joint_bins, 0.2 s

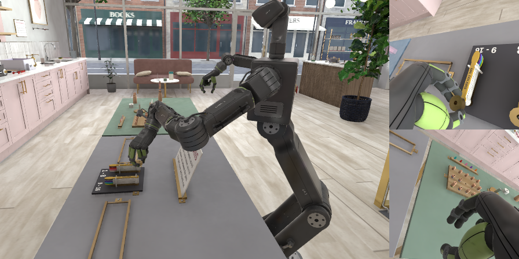R joints 67 87 -57 117 80 -63 21, 437 -372 266, 1 0 -100, 98 20 1, 33, tips 15 23 124, 24 70 126, 6 71 125, -10 40 66, -22 39 60. L joints 49 51 -59 103 32 -109 113, 472 357 96, 0 0 -100, -27 -96 0, 18, tips 15 -31 124, 23 -65 125, 6 -64 124, -10 -43 56, -22 -42 51. Torso joints 461. Base. Camera -78 1172 561, 34 -88 -32, -93 -37 2

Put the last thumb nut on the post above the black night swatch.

128 128 128 128 128 128 128 87 128 128 128 128 128 128 128 128 128 128 128 128 128 128 128 128 132 131 121 131 128 131 7 128 125 127 128 129 128 128 128 128 128 128 128 128 128 128 128 128 128 128
